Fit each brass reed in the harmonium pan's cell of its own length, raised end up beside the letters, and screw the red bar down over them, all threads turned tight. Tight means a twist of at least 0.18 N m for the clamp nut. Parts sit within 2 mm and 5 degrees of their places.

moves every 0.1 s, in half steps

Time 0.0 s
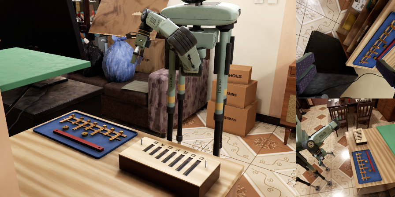C521 R482597626468592476490472404120e535557558

hold
B503502495
B509508481
B518516463
B527523448
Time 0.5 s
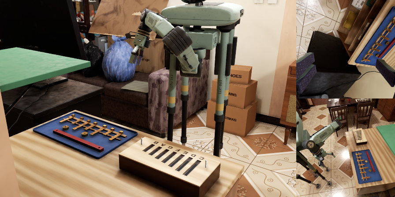C521 R480597627466592478483472406120e530557556

B532526440
B532526438
B530524442
B525520452
B516514468
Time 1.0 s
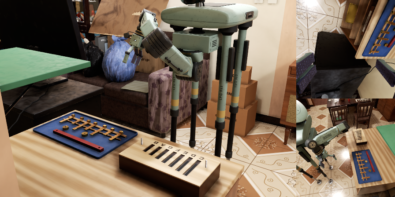C521 R476597628463592486465472411120e509557549

B506506487
hold
hold
hold
hold
hold
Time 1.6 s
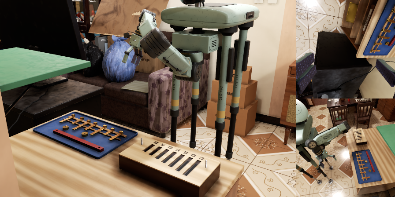C521 R476597629463592486464472411120e507557548

R495500488500490498500
R490500477500478496500
R490500471502462494500
R490500471502450494500
R490498473501438492500e507474515
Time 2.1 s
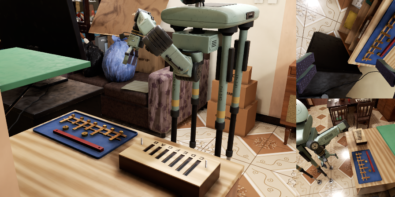C521 R474597623471593479487474404120e510554549

R492500477503434492500e493486515
R492500479505434492500e495490510
R492500477505432492500e488502505
R494500476505434492500e494504500
R492500477507432493500e496510494
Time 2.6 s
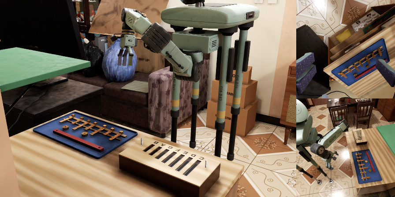C521 R472597617495596472543477413120e508552551

R492500477508432495500e497514490
R492500479508432495500
R492500479510434497500
R492498479510434499500e515516481
R492500479510432499500e514520479
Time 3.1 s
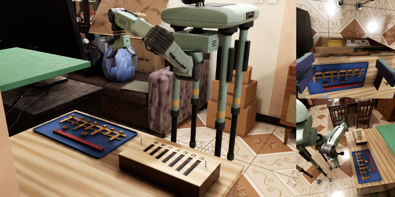C521 R470597611513598483586481453120e511555547

R490500479510432501500e524510480
R490500481508434503500e522520474
R490500481508434503500e524520476
R490500479510432503500e536512477
R490498479508432505500e532520473
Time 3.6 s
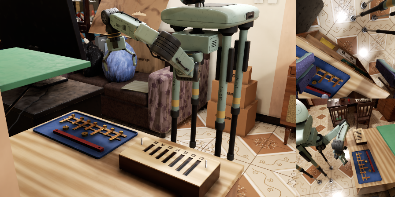C521 R467597605516599501598484512120e518559541

R490498479507434507500
R488500479507432507500
R488500479507432507500e538516479
R490500479505434510500e537516481
R488500477505432510500e537516483
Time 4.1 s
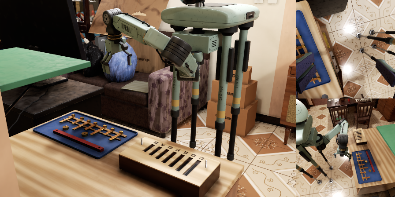C521 R464597600503599514574488566120e528563535

R488498477503432510500e535512485
R490500477501434510500e527514488
R488500477499434510500e527508490
R488500477499432510500e530494498
R488500477499432510500e522498498
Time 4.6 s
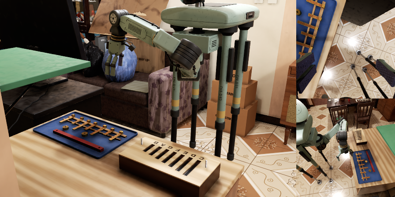C521 R461597593486598511521493598120e537564532

R490498477497434508500e516494501
R490498475495432508500e504496502
R490498477493432509500e492498501
R490500477493432507500e488492505
R490500475493432507500e495474514
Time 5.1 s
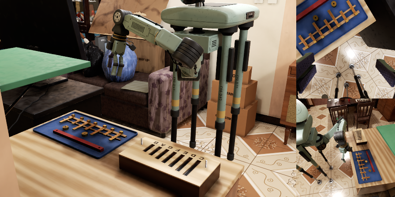C521 R459597587477597493460497592120e537563533

R490500473492434505500e485478515
R490498473492440505500e483478515
R488500473492450503500e489474515
R490500473494464502500e491484511
R492500477496478500500e490500501
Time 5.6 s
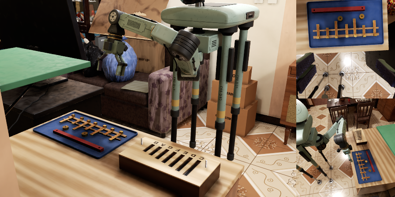C521 R456596580481595476421500561120e534557537

R495500486e494506498
hold
hold
hold
R492512497500500500460
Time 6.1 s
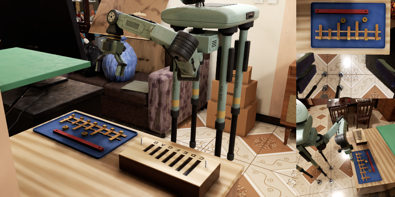C521 R455596578482595475418500558120e533558536

R481524493500500500460
R469542490500500500460
R461554489500500502460
R453568486500500502460
R447578484498500502460
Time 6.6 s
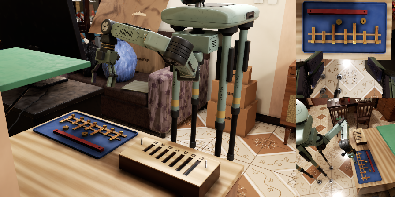C521 R447608575482595475418500558089e528563535

R444580482498502500460e464530497
R444580482498502502460e462532499
R453574486500500502460e470532496
R463568489500500502500
R473560492
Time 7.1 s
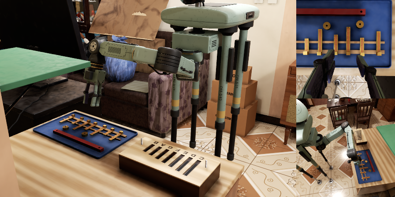C521 R433629571482595474419500558043e518572534

R482554495
R490542497
R498524498
R500510500
hold
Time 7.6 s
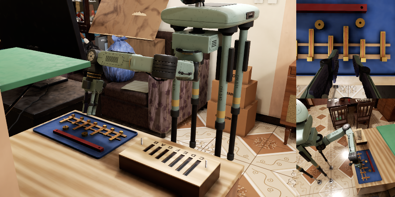C521 R431638570481595474419500558031e516577534

hold
hold
R500510500
R500522500
R500532500e498508498
R500534500500500500492
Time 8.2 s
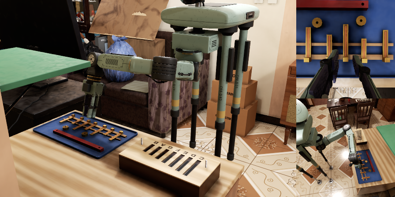C521 R431642570481595474419500558031e515579533

R500528500
R500518500
R500508500
hold
hold
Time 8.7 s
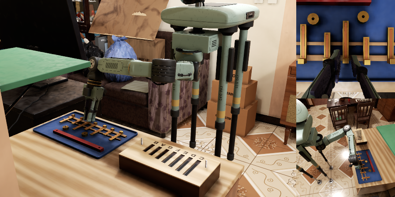C521 R431646570481595474419500558023e515581533

R500500500500500500477
hold
hold
hold
hold
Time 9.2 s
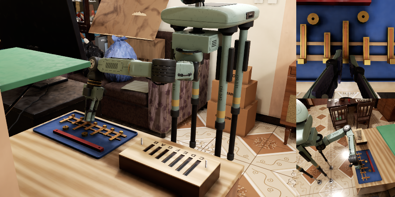C521 R431646570481595474419500558014e515581533

hold
hold
hold
R500484500
R504466496
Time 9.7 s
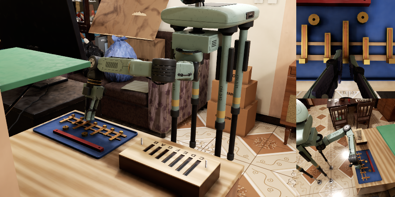C521 R431644570481595474419500558013e515580533

R519450480
R539448461498500500500e557470487
R562456443e583474481
R573468432e601486478
R578474424498500498500e605494482
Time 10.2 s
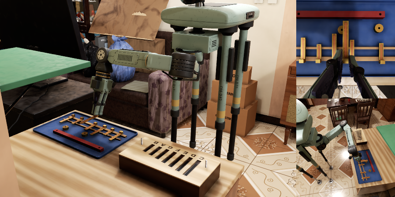C521 R445633557481594473419500558013e532575529

R582476421e607498487
R580474425498500498500e606502494
R580474423496500498500e606504500
R578476424e599502508
R580476421e601504514
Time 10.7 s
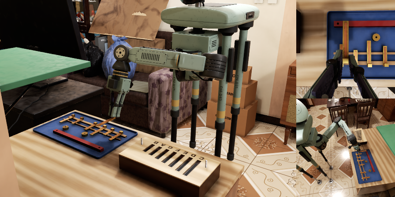C521 R466626536481594471419502559013e561575528

R582474423498500498500
R580476423
R580480423496500496500
R580484423e578514526
R580488423e575512530
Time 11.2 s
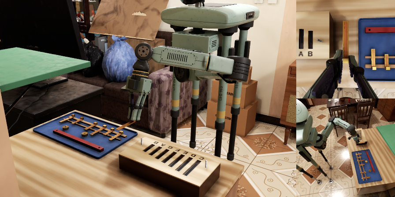C521 R488621516483594469419504559013e585580533

R582492421498498498500e573514532
R582496421496500498500e563518531
R582498421496500498500e557522530
R582500421e550524528
R582500423498500498500e542520527
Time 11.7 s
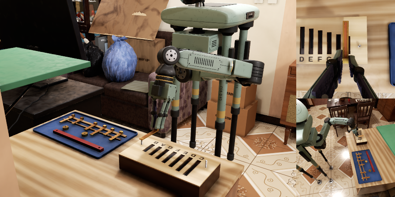C521 R510620495483593468419506559013e602585542

R582500423496500498500e538520525
R582500421e534518523
R580500421496498498500e524510518
R582500423e519512515
R573500432e515512511
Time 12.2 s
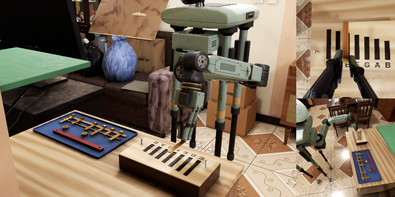C521 R532620474484593466419508558013e610590547

R562500443e509506507
R543502458
R524502476
R509502489
hold
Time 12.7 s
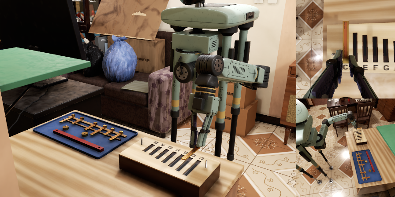C521 R540621467484593466419508558013e611591548

R500500500
hold
R500500500
R502510500
R506522500
R508534499
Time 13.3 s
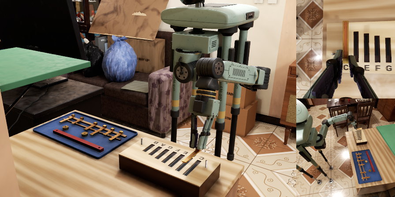C521 R541624466484593465419508558013e612593548

R506540502
R504534502
R502520500
R500510500
hold
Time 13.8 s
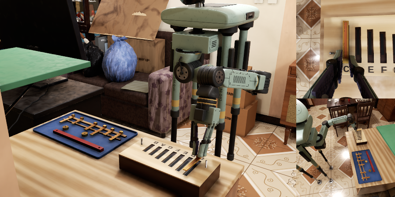C521 R542630467484593465419508558013e613597549

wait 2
R500502500
R500506500498500500500
R500510500e502500502
R500512500e502500502
R500510502
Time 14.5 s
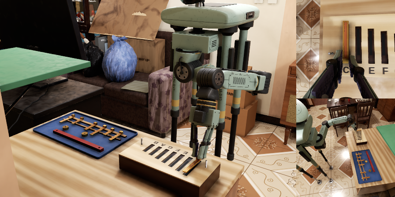C521 R542632467485592465419509558013e614598549

R500508504
R500504504
R500504502504500502500
R502504500508500503500
R502504498512500505500
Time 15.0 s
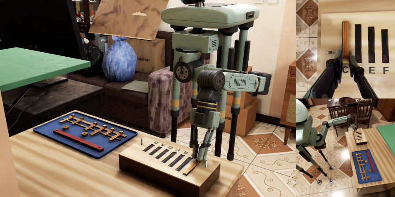C521 R542634467483593467419506558013e614599549

R502504498512500505500
R500502498508500503500
R500500500504500502500
R500500500
hold
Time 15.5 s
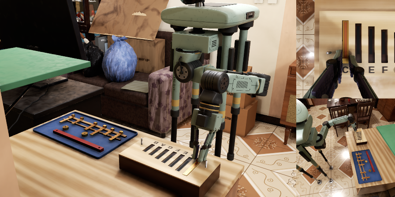C521 R542634467481594474419500558013e612599548

R500500500500500500510
R500500500500500500506
hold
hold
hold
R500490500
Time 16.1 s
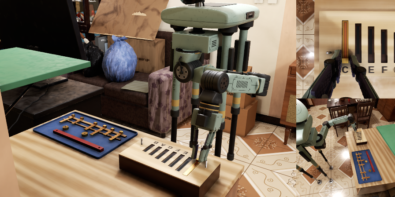C521 R542634467481595474419500558019e612599548

R500474500
R491454507e494470496
R480442520500500500511e494460498
R457452542
R437476563
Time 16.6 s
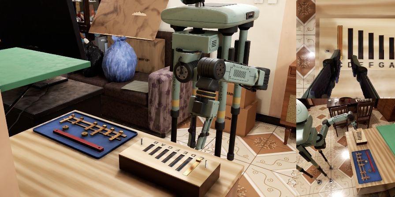C521 R537623471481594473419500558026e611593547

R424496574e492486495
R422500576
R422500576
R424500576e474486482
R422500576502500500500e468480478
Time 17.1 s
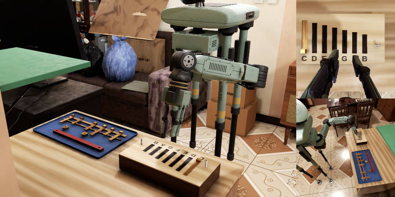C521 R517622491481594473419500558030e607589545

R424500574e464478477
R424500574e458482473
R424502576e456480473
R424504576e448478472
R424506576e439478471
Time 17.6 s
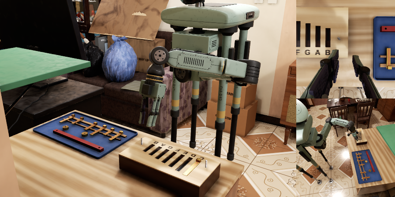C521 R497623511482595473419501558030e596583538

R424508574e433482469
R426514574502502500500e428480472
R424518576e422480472
R424520576e416484475
R426522574e412484479
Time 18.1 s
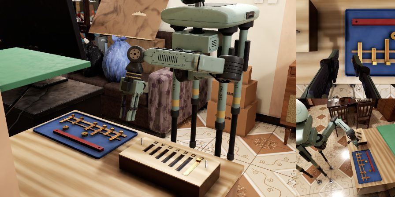C521 R476627531482595474419501558030e576578530

R426526574
R426526574502500500500
R426524574
R433522566e407494497
R444524555e422494502
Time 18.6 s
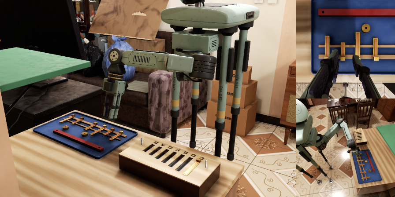C521 R457633551483595474419501558030e549576527

R463524537
R481522520
R493514507
R498506502
hold
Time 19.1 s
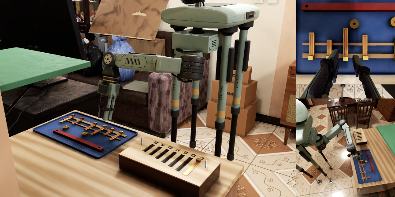C521 R451638556482595474419500558030e541576527

hold
R500510500
R500522500
R500532500
R500536500500500500493
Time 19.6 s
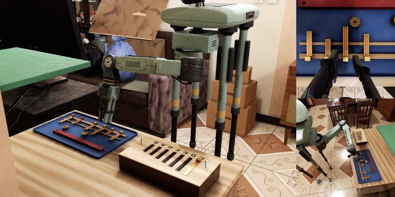C521 R451642556482595475419500558030e541579527

R500530500
R500518500
R500508500e500494502
Re500494502
hold
